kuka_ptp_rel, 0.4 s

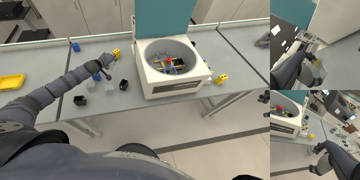R joints 120 109 -113 135 65 -71 39, 381 -419 276, -1 0 -100, 99 -15 -1, 43, tips 15 18 125, 24 76 125, 7 76 125, -10 40 66, -21 39 60. L joints 27 46 -43 89 15 -26 20, 646 295 82, 48 14 -87, -81 44 -38, 58, tips 15 -9 124, 24 -84 125, 6 -80 125, -10 -43 56, -22 -42 51. Torso joints 749. Base. Camera 118 14 666, 51 11 -85, 21 -98 0

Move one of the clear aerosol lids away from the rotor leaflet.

L: PTP_REL {A1 -1.75, A2 -2.83, A3 0.60, A4 -4.65, A5 -2.89, A6 3.77, A7 0.00}
L: GRIP(43.7)
